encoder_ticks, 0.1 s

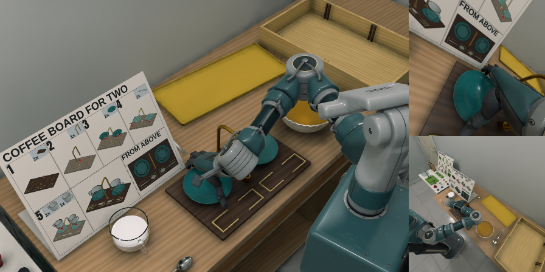R joints 89 37 -96 130 51 -100 113, 452 -55 25, 0 2 -100, 93 -36 -1, 96, tips 15 -33 110, 21 126 111, 4 126 111, -12 127 108, -30 122 87. Torso joints 615. Base. Camera -22 625 1090, 40 -56 -72, -82 -57 -1
3064,2464,953,3523,2632,914,3332,96,15,-33,110,21,126,111,4,126,111,-12,127,108,-30,122,87,615,0,0,2048

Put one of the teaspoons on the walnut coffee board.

3081,2466,974,3526,2661,901,3322,96,15,-32,111,21,127,110,4,126,111,-12,127,108,-29,121,88,615,0,0,2048
